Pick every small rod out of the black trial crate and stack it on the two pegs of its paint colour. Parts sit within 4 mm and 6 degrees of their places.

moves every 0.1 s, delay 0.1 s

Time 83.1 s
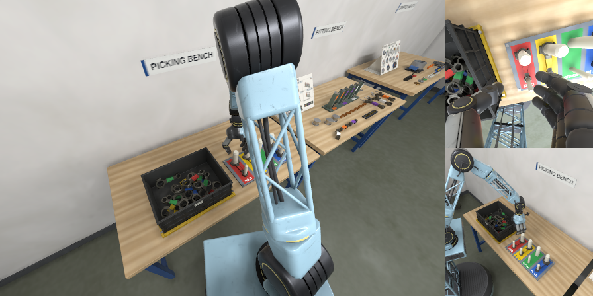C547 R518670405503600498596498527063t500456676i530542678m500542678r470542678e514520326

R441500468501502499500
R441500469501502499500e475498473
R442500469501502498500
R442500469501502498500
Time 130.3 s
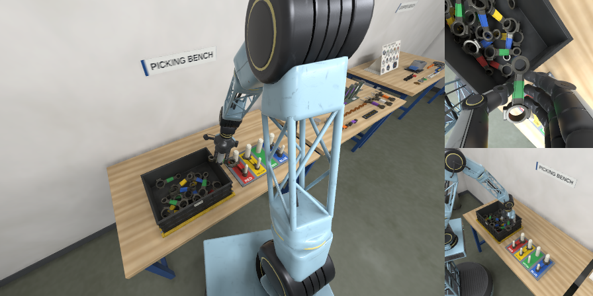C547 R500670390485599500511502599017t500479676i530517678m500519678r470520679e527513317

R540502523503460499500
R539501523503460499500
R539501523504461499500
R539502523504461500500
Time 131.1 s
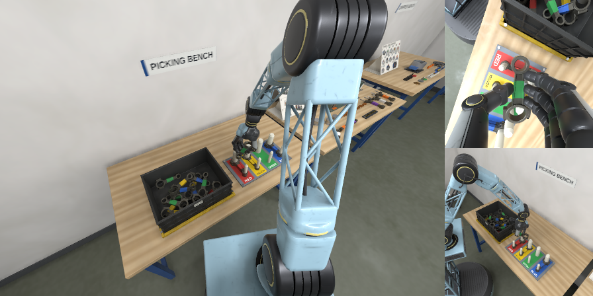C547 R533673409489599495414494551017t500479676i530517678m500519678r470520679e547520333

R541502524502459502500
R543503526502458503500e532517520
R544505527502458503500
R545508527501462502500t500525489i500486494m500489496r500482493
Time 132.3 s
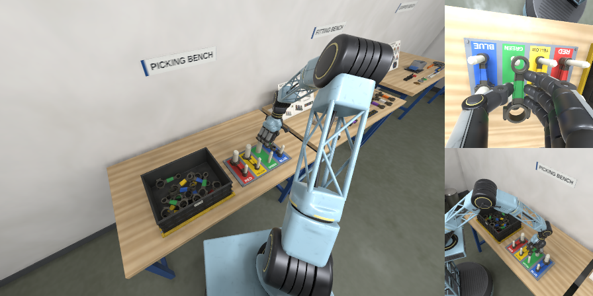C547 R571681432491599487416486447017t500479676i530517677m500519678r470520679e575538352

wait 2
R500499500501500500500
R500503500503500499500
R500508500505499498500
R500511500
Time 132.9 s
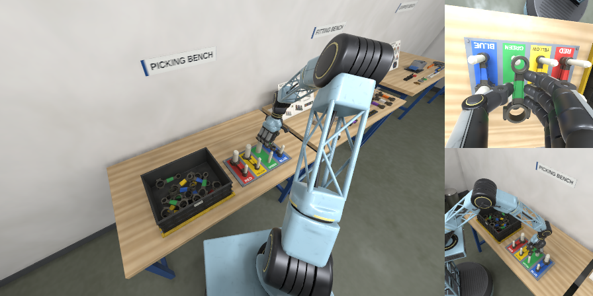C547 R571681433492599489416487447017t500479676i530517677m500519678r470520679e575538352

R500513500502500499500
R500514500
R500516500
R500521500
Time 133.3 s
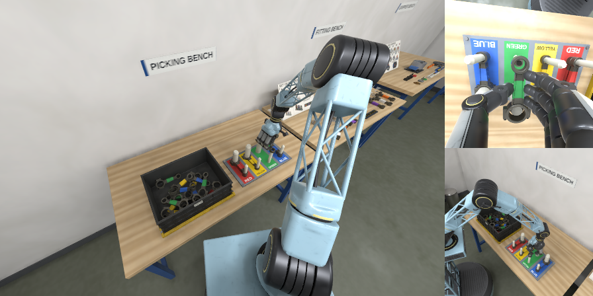C547 R571687433494599492416490446017t500479676i530517677m500519678r470520679e574539354

R500527500
R500531500
R500532500
R500532500
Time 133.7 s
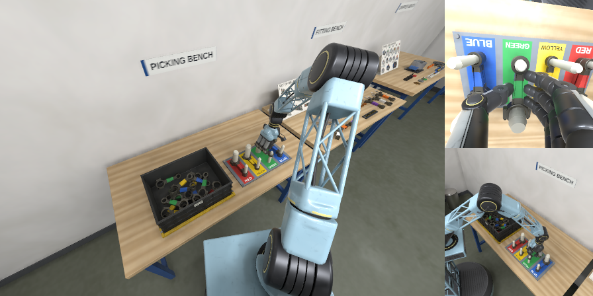C547 R571698433494599492416490446017t500479676i530517677m500519678r470520679e576545359

R500530500
R500524500
R500518500t500519492i500489496m500492497r500486495e499510509
R500509500t500507498i500496499m500497499r500495499e498505505
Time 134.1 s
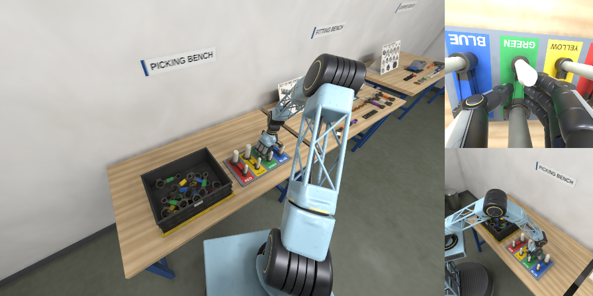C547 R571710433494599492416490446017t500479676i530517677m500519678r470520679e577552365

Rt500499500i500501500m500501500r500501500e498501501
hold
Rr500500499
Rt500498500i500500499m500500499r500500499
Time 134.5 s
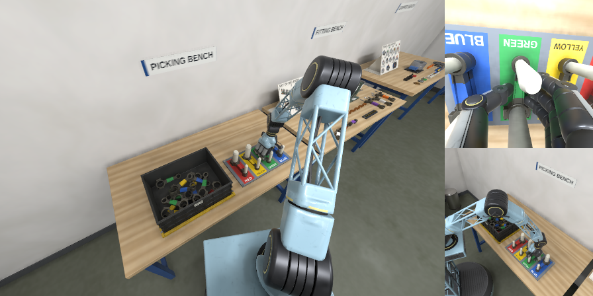C547 R571712433494600492416491446019t500479675i530520678m500521678r470522679e576553366

Rt500495500i500502499m500502499r500502499
Rt500494501i500503500m500503500r500503500
Rt500493501i500503500m500503500
Rt500493501i500501500m500501500r500501500
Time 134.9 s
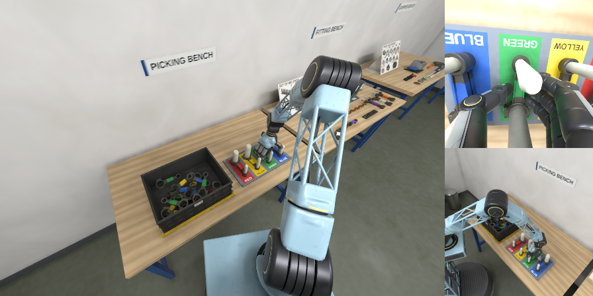C547 R571712433494600492416491446022t500477675i530521677m500523677r470524678e576553366

hold
Rt500494502
R501502499t500494502
hold
Rt500494502
R501500499
R501491499
R501478499t500495502
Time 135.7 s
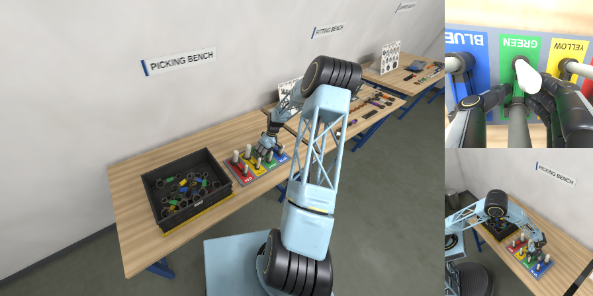C547 R571712433494600493416491446028t500473675i530523677m500524677r470525678e576553366

R500460500t500500501i500501500
R498449500t500503500
R499443500t500504499i500502501m500500501
R499442499
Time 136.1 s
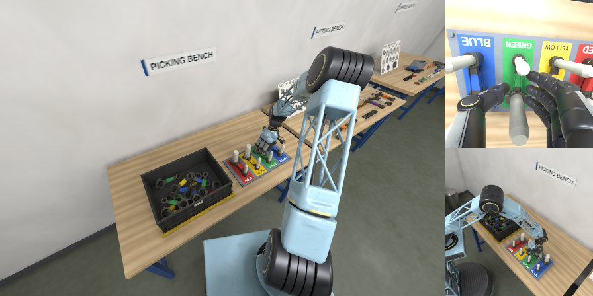C547 R571698433494600493416491446031t500470677i530523677m500524677r470525678e576545359

R495443497499498501500
R488447493499496501500t500500499i500502500m500502500r500501500
R471464484499492501500t500496500i500505500m500505500r500505500
R454482476498488501500t500492500i500508500m500509500r500508500e479481483
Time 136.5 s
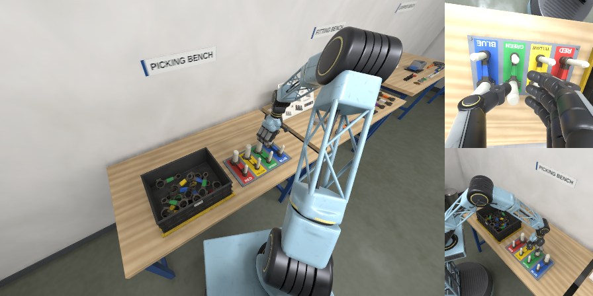C547 R569675431493599492418490444029t500473676i530525678m500524678r470525679e573533347

R444495471497485501500t500489500i500511500m500511500r500510500
R442498470497485501500t500488500i500511500m500511500r500511500
R443500469498485501500t500489500i500511500m500511500r500511500
R443500469498485501500t500492500
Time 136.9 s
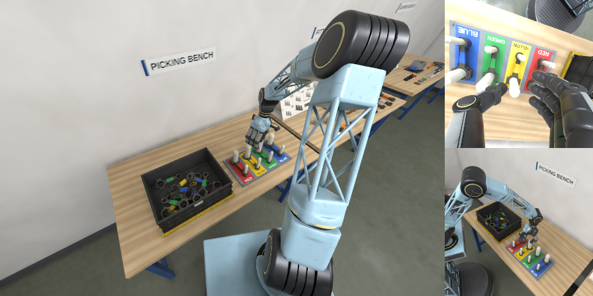C547 R549670420494599489430488430050t500463676i530536678m500536678r470536679e565526341

R442501469498485501500
R442500470497484501500
R442500469497484501500
R442500469497485501500
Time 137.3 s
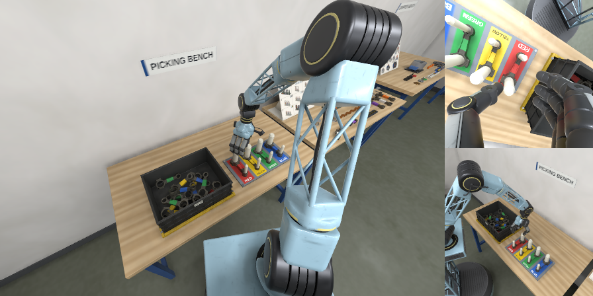C547 R525670407496599485447486416064t500455676i530542678m500543678r470543679e556523338

R442500469498485501500
R442500469498485501500
R442500470498485501500
R442500470497485501500
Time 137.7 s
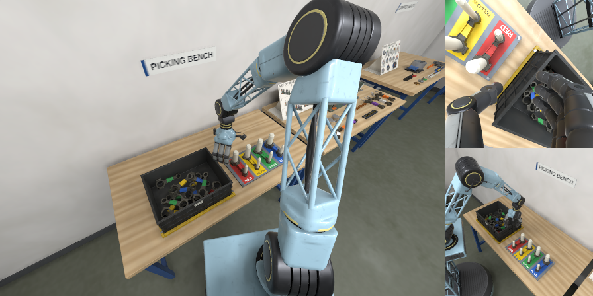C547 R501671394499598482467483407064t500455676i530543678m500543678r470543679e548522337

R443501469497485500500e473504504
R443501469497485500500e471505504
R442501469498485500500
R443501470498485500500
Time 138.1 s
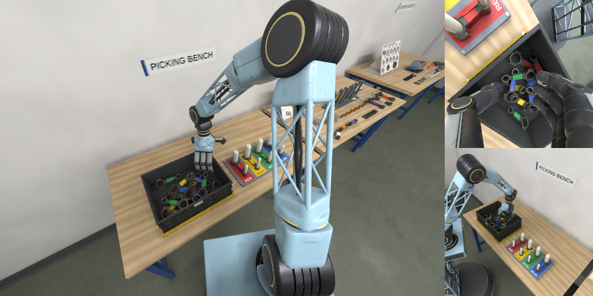C547 R478671381504598479487480403065t500455676i530543678m500543678r470543679e537523338

R446504471498487500500
R449507473498489500500
R459510478499493500500
R469511483499496501500
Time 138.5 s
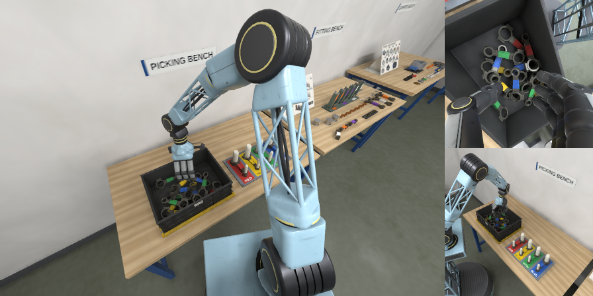C547 R456672369509597478506477403065t500455676i530543678m500543678r470543679e524528342

R482508490500498501500
hold
hold
R501499500
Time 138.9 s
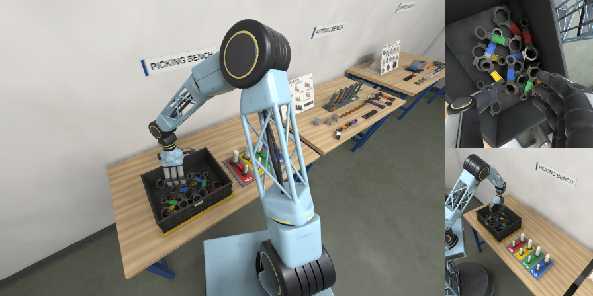C547 R447676364510597478510477403065t500455676i530543678m500543678r470543679e518531344

hold
hold
R500508501499500500500t500504500i500496500m500496500r500496500
R500516502497500500500t500507500i500493500m500493500r500492500
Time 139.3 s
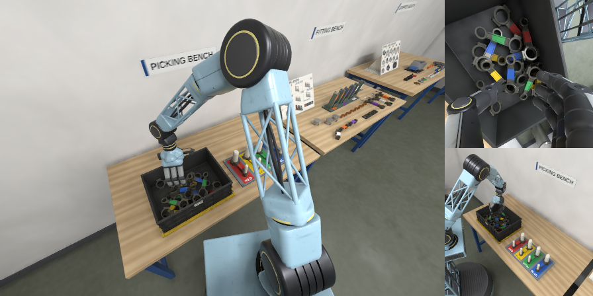C547 R447675365509597478510477403065t500455676i530543678m500543678r470543679e519530344

R499522503497500499500t500510500i500490500m500490500r500489500
R499522503497500499500t500512500i500489500m500489500r500489500
R499521502497500499500t500504500i500498500m500498500r500499500
R500521502497501499500t500508498i500496499m500496499r500495499
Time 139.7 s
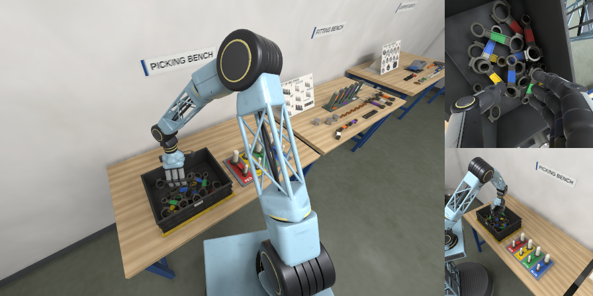C547 R447683365510596474510473404046t500464676i530533678m500533678r470533679e516536350

R500522502497501500500t500502500i500498500m500498500r500497500
R499521502497500500500t500505500i500495500m500495500r500494500
R499521502i500495500m500495500
R499521500498500499500t500508498i500496499m500495499r500495499
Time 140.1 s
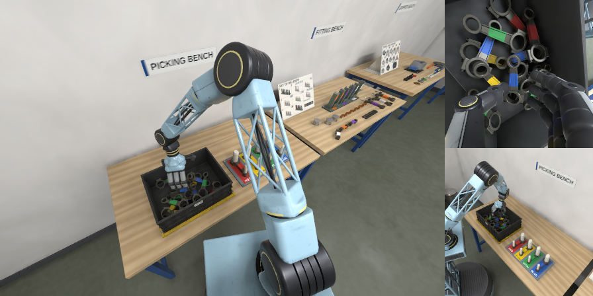C547 R446692366511595469509468406038t500469676i530530678m500530678r470528678e514544357

R500520498t500501500i500499500m500499500r500499500e491514509
R501520498499500500500i500499500m500499500e492512508
R501519497499500500500t500498501r500501500e493510506
R502517497
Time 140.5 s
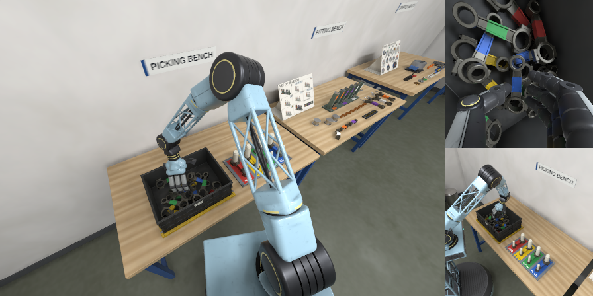C547 R446700366512594467508466406030t500473675i530526678m500526678r470525678e511550361

R501510498
R500504499
hold
hold
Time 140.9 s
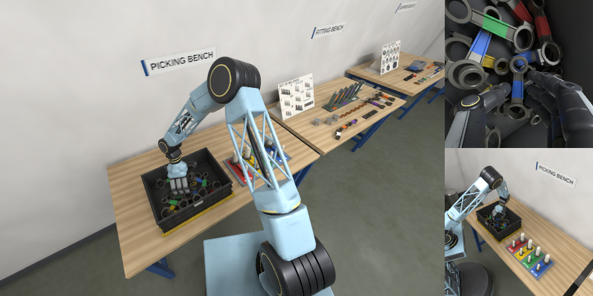C547 R447705365512593466508465407030t500472676i530526678m500526678r470526678e509553362

R500500500
hold
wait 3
Rt500501500i500499500m500498500r500498500
Rt500504500i500496500m500496500r500495500
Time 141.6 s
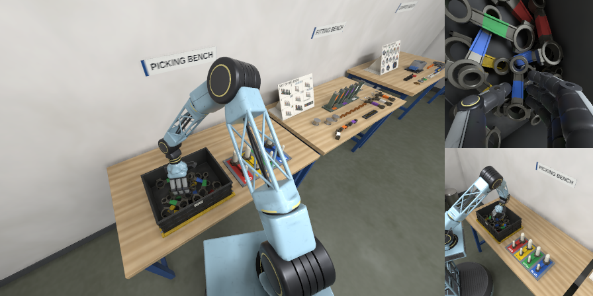C547 R446705365512593466508465407030t500472676i530526678m500526678r470526678e509553362

Ri500496500m500496500
Rt500504500i500496500m500495500r500494500
Rt500499500i500496500m500496500r500494499
Ri500496500m500496500r500493499
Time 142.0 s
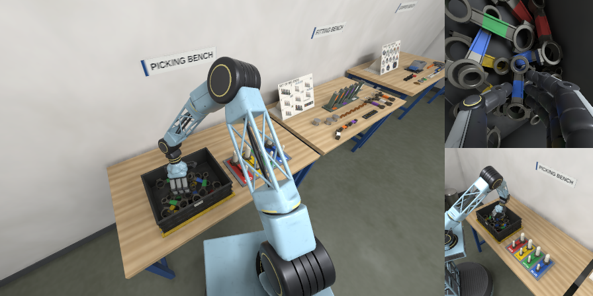C547 R446705365512593466508465407022t500475676i530521678m500521678r470525679e509553362

Ri500496500m500495500r500493499
Ri500496500m500499500r500493499
Ri500496500m500501500r500492499
Ri500495500
Ri500501500r500492499
R501502501i500501500r500491499
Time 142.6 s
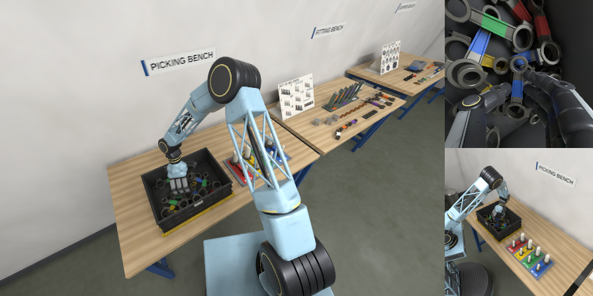C547 R446705365512593466509465407023t500473676i530516678m500519678r470523680e509553362

hold
Rr500490498
Rr500489498
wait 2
Rr500488498
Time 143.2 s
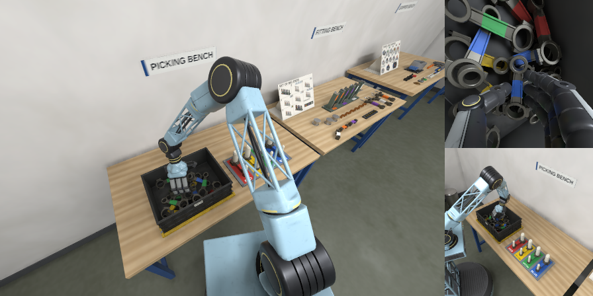C547 R446705365512593466509464407023t500473676i530517678m500519678r470523681e510553363

hold
Rr500488497
Rr500487497
hold
hold
Rr500487497
Rr500486497
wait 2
Rr500485497
Rr500485496
R501504501t500510497i500494498m500494498r500485494
Rt500520492i500489496m500489496r500480491
Rt500526489i500486495m500486495r500476490
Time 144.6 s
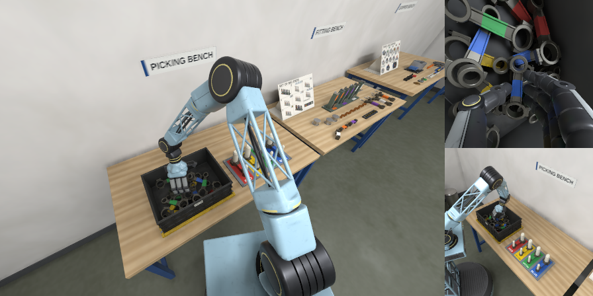C547 R446704365511593465509464407019t500475675i530515678m500517677r470521681e510553363

R501501501t500523490i500487495
R501493501t500520492
R501483500t500514495i500490496m500491497r500481493
R502467501503501501500t500516494m500493498r500483494
